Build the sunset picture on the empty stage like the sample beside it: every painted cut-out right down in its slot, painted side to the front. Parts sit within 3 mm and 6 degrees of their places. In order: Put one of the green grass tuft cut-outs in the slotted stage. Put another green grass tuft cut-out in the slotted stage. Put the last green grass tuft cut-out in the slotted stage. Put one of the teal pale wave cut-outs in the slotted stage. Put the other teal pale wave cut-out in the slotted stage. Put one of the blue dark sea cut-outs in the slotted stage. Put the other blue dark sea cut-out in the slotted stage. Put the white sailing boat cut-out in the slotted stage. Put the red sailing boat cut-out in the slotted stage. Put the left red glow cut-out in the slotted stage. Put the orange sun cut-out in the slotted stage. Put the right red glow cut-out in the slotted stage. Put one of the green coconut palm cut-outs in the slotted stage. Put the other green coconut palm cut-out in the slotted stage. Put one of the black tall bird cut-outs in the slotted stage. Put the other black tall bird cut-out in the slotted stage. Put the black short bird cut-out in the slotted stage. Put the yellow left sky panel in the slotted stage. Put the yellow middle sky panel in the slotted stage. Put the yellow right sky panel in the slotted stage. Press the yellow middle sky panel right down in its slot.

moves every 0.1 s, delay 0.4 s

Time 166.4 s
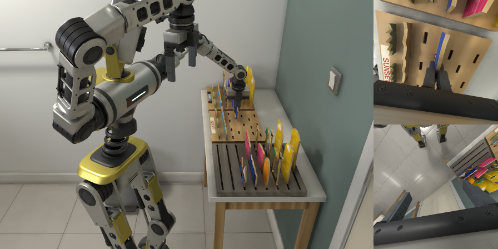C533 R493598466500600500546500589110e441560419 L557719618500600500600500501006e500621609

L500506500
L500505500
L500503500500500499500
L500502500500500499513
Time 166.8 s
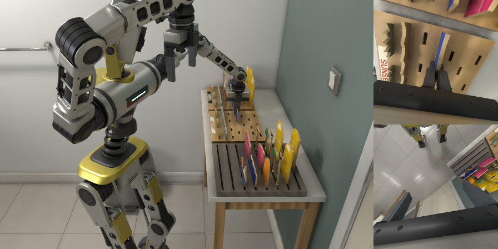C533 R493598466500600500546500589110e441560419 L557721618500600500600500501006e501622608

L500501500500500500500
hold
hold
hold
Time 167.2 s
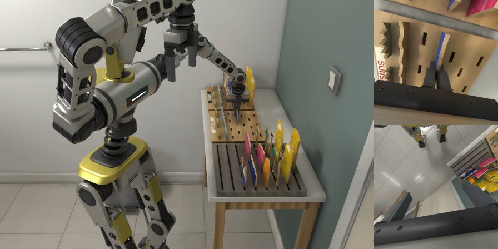C533 R493598466500600500546500589110e441560419 L557723618501600500600499501006e502623608

hold
hold
hold
hold
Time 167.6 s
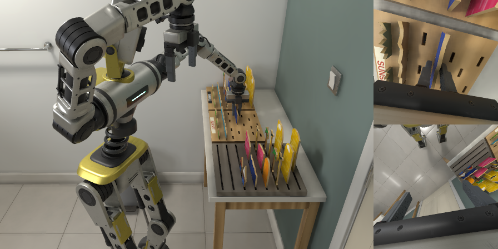C533 R493598466500600500546500589110e441560419 L557723618500600500600500501019e502623608

L500493500
L500484500
L500473500
L500468496
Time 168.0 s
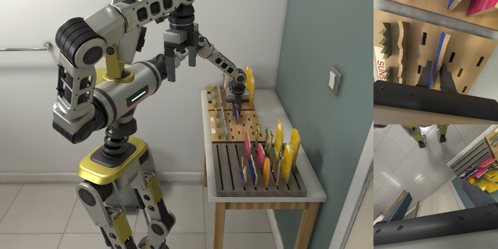C533 R493598466500600500546500589110e441560419 L557723618500600500600500501019e502623608

L500472485
L500481472
L501488459
L501492450
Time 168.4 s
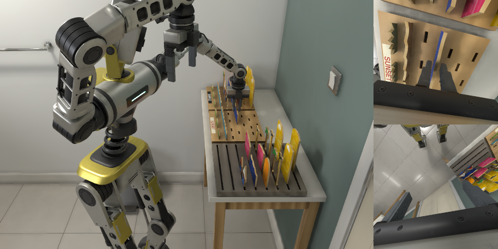C533 R493598466500600500546500589110e441560419 L557715618500600500600500501019e499619609

L501493446
L501494445
L501494445
L501494444
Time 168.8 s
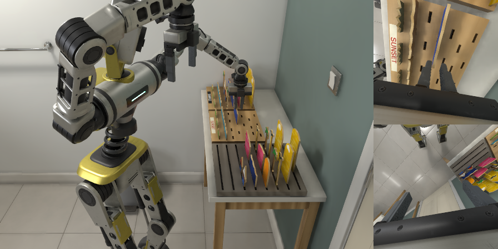C533 R493598466500600500546500589110e441560419 L558707604500600500600500501019e496615610

L501493445
L501494445
L501495445
L501497444
